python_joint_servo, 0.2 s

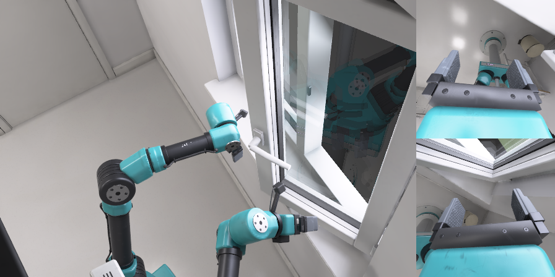R joints -42 4 103 -59 68 14, 516 -148 1402, 69 -22 -69, 39 -69 61, 94. L joints -18 18 84 -19 85 21, 570 253 1252, 0 0 -100, 0 -100 0, 94. Camera 179 -477 2686, 22 48 -85, 77 -62 -15
right.servo_j([-0.728, 0.070, 1.789, -1.023, 1.189, 0.250])
right.gripper.move(0.094)
left.servo_j([-0.312, 0.307, 1.469, -0.333, 1.482, 0.360])
left.gripper.move(0.094)

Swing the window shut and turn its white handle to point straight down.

right.servo_j([-0.785, 0.014, 1.853, -1.236, 1.072, 0.174])
left.servo_j([-0.291, 0.294, 1.476, -0.336, 1.480, 0.340])
